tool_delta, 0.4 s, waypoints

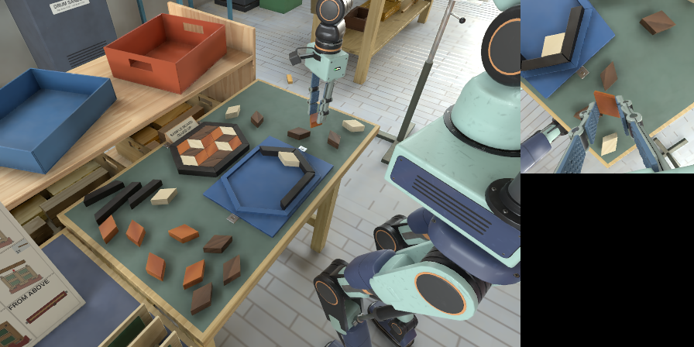R 160 549 787, -1 100 0, -46 -1 89, 33. Base. Camera 1343, 0 71 70, 100 0 0

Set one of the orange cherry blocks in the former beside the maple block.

R591417502501500467496
